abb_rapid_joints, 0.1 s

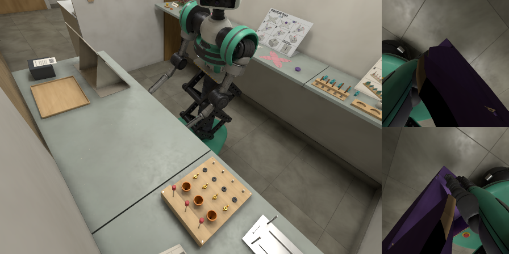R joints 17 4 -10 49 43 -60 76, 398 -76 500, 0 92 -38, 1 -38 -92, 30, tips 56 104 74, 27 143 96, 4 153 102, -18 145 97, -40 123 85. L joints 19 3 -10 46 42 -60 74, 397 64 500, -4 -93 -37, -2 -37 93, 29, tips 55 -104 74, 26 -143 97, 4 -153 102, -18 -145 97, -40 -123 85. Torso joints 239. Base. Camera 817 845 1574, -44 -53 -73, -83 54 11
T_ROB_R: MoveAbsJ [16.6,4.2,-9.8,48.9,42.8,-59.5,75.8], vmax, fine, tool0;
T_ROB_R: g_MoveTo 29.6;
T_ROB_R: Set_thumb [55.7,103.6,74.4];
T_ROB_R: Set_index [26.9,143.2,96.4];
T_ROB_R: Set_middle [4.4,153.3,101.7];
T_ROB_R: Set_ring [-17.6,144.9,97.4];
T_ROB_R: Set_little [-39.9,122.6,85.0];
T_ROB_L: MoveAbsJ [18.6,2.9,-10.0,46.1,42.1,-60.2,74.0], vmax, fine, tool0;
T_ROB_L: g_MoveTo 29.3;
T_ROB_L: Set_thumb [54.6,-103.9,74.4];
T_ROB_L: Set_index [26.4,-143.4,96.9];
T_ROB_L: Set_middle [4.1,-153.0,102.0];
T_ROB_L: Set_ring [-17.7,-144.5,97.4];
T_ROB_L: Set_little [-40.0,-122.8,85.2];
Set_torso [238.5];
Set_base [0.0,0.0,0.0];

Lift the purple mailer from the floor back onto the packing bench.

T_ROB_R: MoveAbsJ [17.0,3.5,-8.9,47.4,45.5,-59.5,73.3], vmax, fine, tool0;
T_ROB_R: g_MoveTo 15.2;
T_ROB_R: Set_thumb [55.9,104.2,74.5];
T_ROB_R: Set_index [26.9,142.2,97.4];
T_ROB_R: Set_middle [5.2,131.6,120.5];
T_ROB_R: Set_ring [-17.6,143.8,98.7];
T_ROB_R: Set_little [-39.8,122.3,85.5];
T_ROB_L: MoveAbsJ [19.1,2.2,-9.2,44.5,44.7,-60.4,71.6], vmax, fine, tool0;
T_ROB_L: g_MoveTo 14.1;
T_ROB_L: Set_thumb [54.9,-103.7,74.1];
T_ROB_L: Set_index [25.6,-139.4,101.4];
T_ROB_L: Set_middle [6.1,-132.0,120.0];
T_ROB_L: Set_ring [-17.7,-144.3,97.7];
T_ROB_L: Set_little [-40.0,-122.9,85.1];
Set_base [-4.3,8.5,0.4];
